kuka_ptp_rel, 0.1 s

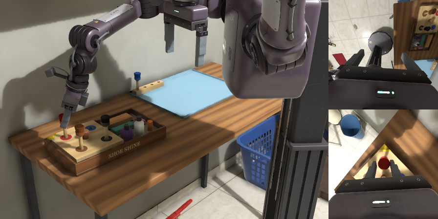R joints 88 22 -102 75 -66 -15 143, 624 -99 118, 34 -1 -94, -2 -100 1, 39. L joints 163 43 -107 136 -74 61 -145, 272 132 418, 0 0 -100, 52 -85 0, 110. Torso joints 762. Base. Camera 366 1067 734, -5 -89 -44, -100 5 1

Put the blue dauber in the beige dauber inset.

R: PTP_REL {A1 0.31, A2 0.06, A3 0.28, A4 0.20, A5 -0.49, A6 0.11, A7 0.14}
R: GRIP(43.5)
